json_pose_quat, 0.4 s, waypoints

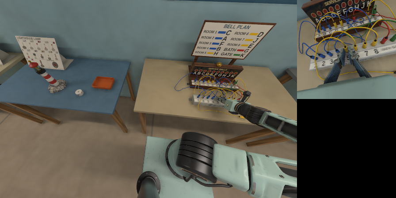R 449 -329 80, 75 1 -66, 1 -100 0, 13. Base. Camera -11 144 686, 54 7 -84, 13 -99 0
{"arm": {"position": [0.449, -0.329, 0.080], "rotation": [0.002, -0.910, -0.004, -0.414], "gripper": 0.013}, "base": [0.000, 0.000, 0.000]}

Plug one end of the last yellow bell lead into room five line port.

{"arm": {"position": [0.448, -0.329, 0.068], "rotation": [0.002, -0.912, -0.003, -0.411], "gripper": 0.000}, "base": [0.000, -0.001, 0.000]}
